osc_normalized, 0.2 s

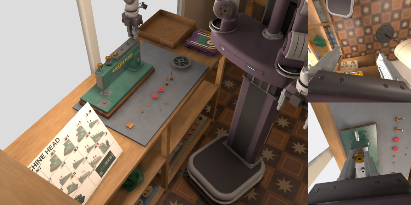R 333 -545 267, 0 -1 -100, -34 94 -1, 25. L 294 358 432, 0 0 -100, 0 100 0, 94. Base. Camera 1072 623 1230, -41 -55 -73, -80 60 -1

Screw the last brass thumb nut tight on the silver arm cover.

[0.000, -0.003, -0.031, 0.000, 0.000, 0.000, 1.00, 0.000, 0.000, 0.000, 0.000, 0.000, 0.000, -1.00, 0.000, 0.000, 0.000]
